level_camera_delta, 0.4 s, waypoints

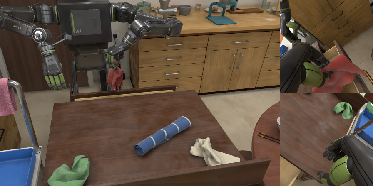R -343 589 983, 12 98 13, 33 8 -94, 36, tips 15 21 124, 21 72 125, 4 72 125, -13 73 121, -27 75 109. L -116 571 1133, -5 100 -2, 98 6 20, 0, tips 15 -40 123, 21 -55 125, 4 -54 125, -12 -49 122, -27 -51 109. Base. Camera 1496, 1 54 84, 100 -1 0

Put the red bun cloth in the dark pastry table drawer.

R567585620509495503499t500500500m500500500 L500500500t501493498i500505499m500503499r500499500l500500500 B500500500
